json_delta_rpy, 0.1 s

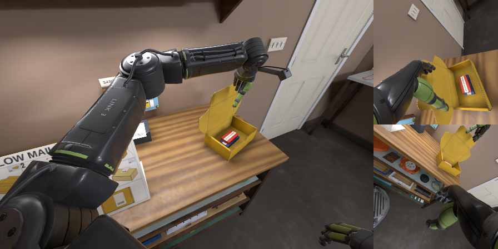R 330 -238 131, 1 1 -100, 64 77 2, 63, tips 15 8 125, 21 86 125, 4 86 125, -13 86 121, -27 88 109. L 662 135 289, 2 18 -98, -100 -3 -2, 96, tips 15 12 123, 21 -105 124, 4 -106 125, -13 -106 122, -28 -103 103. Base. Head 31 40. Camera 96 42 592, 65 40 -64, 52 -85 0

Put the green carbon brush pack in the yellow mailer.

{"left": {"position": {"x": -24.4, "y": 7.4, "z": 10.8}, "rotation": {"roll": -0.3, "pitch": -0.2, "yaw": 3.4}}}
